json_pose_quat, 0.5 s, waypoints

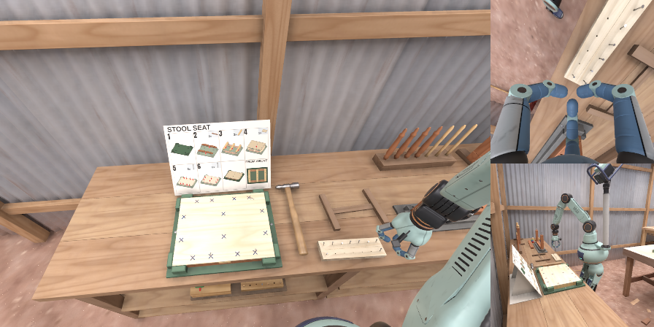R 276 -290 881, 0 2 -100, 100 -3 0, 16, tips 0 -16 133, 14 8 133, -14 8 133. Base. Head -5 48. Camera 47 205 1564, 67 -6 -74, -9 -100 0
{"arm": {"position": [0.276, -0.290, 0.881], "rotation": [0.010, -0.716, -0.698, -0.007], "gripper": 0.016, "thumb": [0.000, -0.016, 0.133], "index": [0.014, 0.008, 0.133], "middle": [-0.014, 0.008, 0.133]}, "base": [0.000, 0.000, 0.000], "head": [-0.086, 0.839]}

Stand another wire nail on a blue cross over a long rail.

{"arm": {"position": [0.278, -0.292, 0.803], "rotation": [0.002, -0.715, -0.699, 0.000]}}
